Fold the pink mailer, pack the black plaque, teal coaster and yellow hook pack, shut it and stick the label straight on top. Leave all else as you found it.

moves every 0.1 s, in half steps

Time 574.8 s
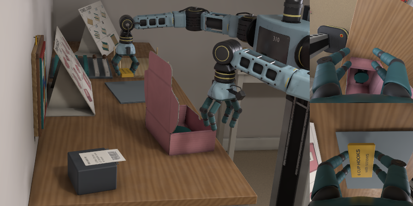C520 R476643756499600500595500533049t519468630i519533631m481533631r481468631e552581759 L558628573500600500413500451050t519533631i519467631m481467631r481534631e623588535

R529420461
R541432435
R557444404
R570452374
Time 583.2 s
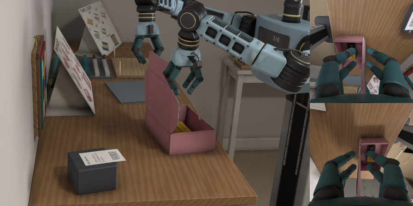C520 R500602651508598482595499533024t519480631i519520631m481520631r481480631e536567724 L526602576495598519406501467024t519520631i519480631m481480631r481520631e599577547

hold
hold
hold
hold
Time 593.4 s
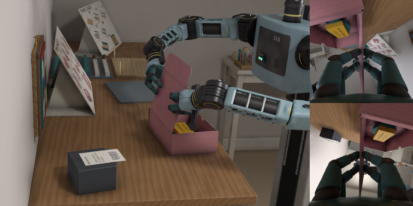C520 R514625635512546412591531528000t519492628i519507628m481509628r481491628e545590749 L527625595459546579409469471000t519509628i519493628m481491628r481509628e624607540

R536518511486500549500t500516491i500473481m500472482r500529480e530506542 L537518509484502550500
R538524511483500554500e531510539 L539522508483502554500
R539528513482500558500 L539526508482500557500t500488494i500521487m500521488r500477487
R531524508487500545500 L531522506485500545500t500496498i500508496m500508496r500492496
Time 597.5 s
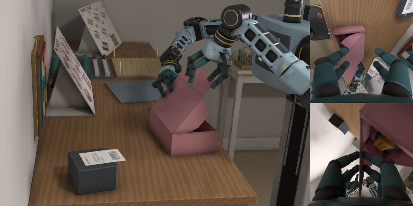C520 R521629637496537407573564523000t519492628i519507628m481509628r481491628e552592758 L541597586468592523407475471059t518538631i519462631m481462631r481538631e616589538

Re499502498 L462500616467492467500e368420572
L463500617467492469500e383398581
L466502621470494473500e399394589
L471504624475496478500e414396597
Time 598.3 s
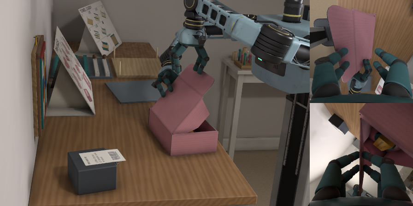C520 R521629638496537407573564523000t519492628i519507628m481509628r481491628e552592758 L534600619494600498405493471059t518538631i519462631m481462631r481538631e586564563

L535530522503500489500
L539536513505500488500
L534544510506500484500
L529552507508500481500i500498500m500498500
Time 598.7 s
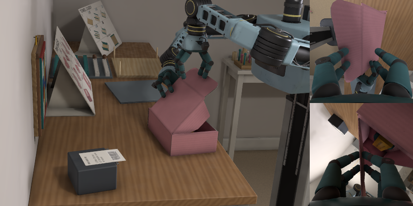C520 R522629638497537407573564523000t518491628i519507628m481511629r481493628e552593758 L539605621501600500405501470058t518538631i519464631m481464631r481538631e586566563

L520556505506500482500m500497500
L515558502506500484500i500497500
Ri500474482m500468480r500526480 L508552500503500495500m500497501
L502544499500500506500
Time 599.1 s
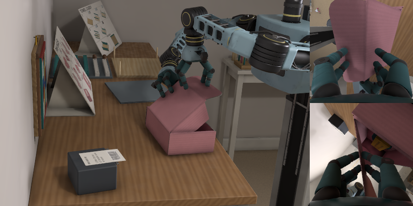C520 R521629638496537407572565523000t518491628i519506628m481513629r481495627e552593758 L541613622508600503405509470060t518538631i519461631m481461631r481538631e585570562

L495536497494500516500i500499501
L493532496492500523500i500500501
L488532495492500523500t500494500i500510500m500510500r500491499
L488532495493500520500t500487499i500522497m500522497r500481497
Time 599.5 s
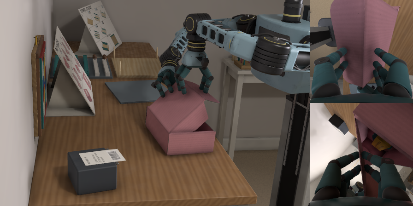C520 R521629638496537407573565523000t518491628i519506628m481512629r481494628e552593758 L540618622499600499405498470058t518535631i519461631m481460631r481535631e586572561

Rm500466478r500526481 L486530495496500518500t500479496i500534492m500534492r500469492
L486526493497500513500t500477494i500537488m500538488r500467489
L488522495498500509500t500503501i500498501m500500501r500503501
Ri500475483m500469479r500527480 L493518496t500509503i500489503m500490503r500509503
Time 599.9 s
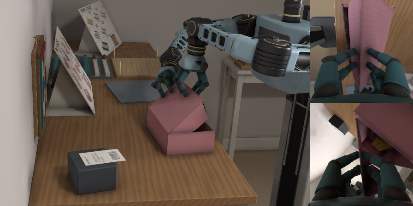C520 R521630638496538407573565523000t518491628i519506628m481512629r481494628e552592758 L538621621492600498405492470027t518523629i519480629m481479629r481521628e587572560

L495516497t500513504i500484504m500486504r500514504
Rm500468478 L495512495t500509502i500488502m500489502r500512503
Li500493501m500494501
R504498499 Lt500501500i500499500m500499500r500501500
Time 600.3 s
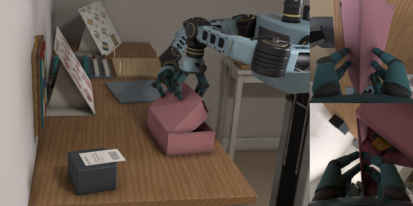C520 R521629638496537407573564523000t518491628i519507628m481511629r481493628e552592758 L537623621492600498405492470053t518534632i519465632m481465632r481535632e586573560

Lt500492498i500512498m500512498r500488498
Lt500491498i500513498m500513498
hold
Lr500490498
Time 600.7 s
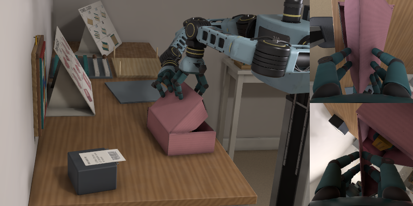C520 R521629638496537407573564523000t518491628i519507628m481511629r481493628e552592758 L536623620492600498405491470044t518531631i519470631m481470631r481531631e586573560

hold
Li500507499m500507499
hold
hold
L506500500501500496500t500497499i500503499m500503499r500495499
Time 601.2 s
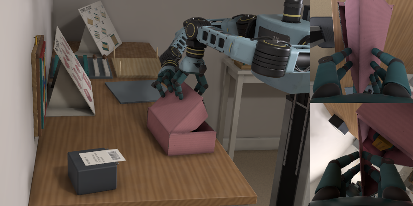C520 R521629638496537407573564523000t518491628i519507628m481511629r481493628e552592758 L536623620491600497405491470043t518530631i519471631m481471631r481530631e586573560

L508498500504500491500t500499500i500501500m500501500r500499500
L512496499506500484500t500502500i500498500m500498500r500502500
Rt500512495i500480488m500475486r500522486 L515496500507500480500t500501500
Rt500504498i500493496m500491496r500508496 L516494498506500478500t500502500i500498500m500497500r500501500
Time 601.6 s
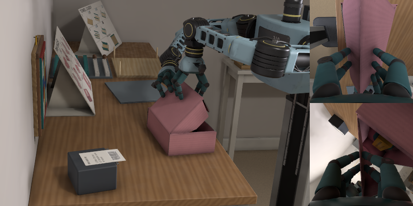C520 R521629638496537407573564523000t518491628i519507628m481511629r481493628e552592758 L538622621498600500405498470050t518535631i519468631m481468631r481535631e586574561

Rt500499500i500501500m500501500r500499500 L518494497506502476500i500499500
Rt500497500i500503500m500503500r500497500 L518494497508502475500t500507500i500490500m500490500r500506500
R501498502t500495500i500504500m500504500r500495500 L518494499508500475500t500507500i500489500m500490500r500505500
R501496504t500480502i500521501m500517501r500478502 L516496500508500477500t500510500i500486499m500486499r500509499
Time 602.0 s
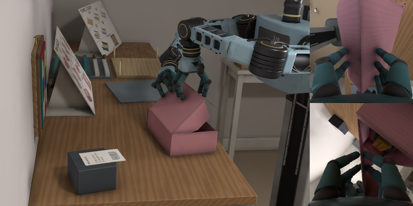C520 R521629638496537407573564523006t518488628i519511629m481516630r481491628e552592758 L540621621511599504405511471065t518542631i519460631m481461631r481542631e585575562

R502496506t500469503i500538501m500533500r500467503 L516496498507500480500t500509500i500488499m500491500r500507499
R504492514t500461503i500545501m500549497r500458503 L512496499504500484500t500510500i500488499r500508499
R502490524t500464501i500539501m500557490r500461502 L510498497503500489500i500493499
R503484541t500477500m500542490 Li500500501
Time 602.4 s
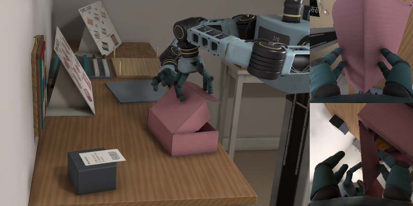C520 R521628640496537407573564523086t518449632i519552632m481560630r481452633e554592759 L542621621520598507407521471089t518553631i519447630m481452631r481551630e584575563

R501480560t500485499i500514500m500511499r500482499 L506500498501500496500t500497500i500507501m500504500r500494501
R498476585m500492504 Lt500491501i500513502m500510501r500487502
R488474603m500487507r500495499 L504500499
R466482590505502495500m500491504 Li500509500m500509500r500488500
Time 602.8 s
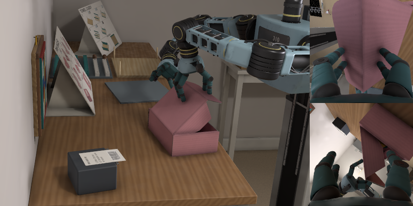C520 R520625651496537407573564523112t518434631i519566631m481571629r481435632e561590767 L542621621522597507407523471075t518547632i519456632m481457632r481546631e584576563

R440494563511504487500 Lt500495500i500507500m500507500r500490500
R404506529519508478500 Lt500495499i500506499m500507499r500490499
R379514505525510471500 Lt500494499i500506499m500507499r500490499
R372514493529512470500e418504425 Lt500494499i500507499m500508499r500489499
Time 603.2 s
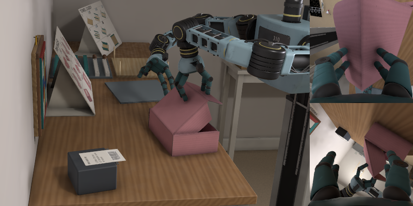C520 R507626659497545411580555525112t518434631i519566631m481566631r481434631e559589765 L542621621522597507407523471063t518541631i519462631m481463631r481540631e584576563

R385512487528512472500 Lt500494499i500507499
R421506490522510482500 Lt500496500i500505500
Lt500497500r500494500
Li500502500r500495500
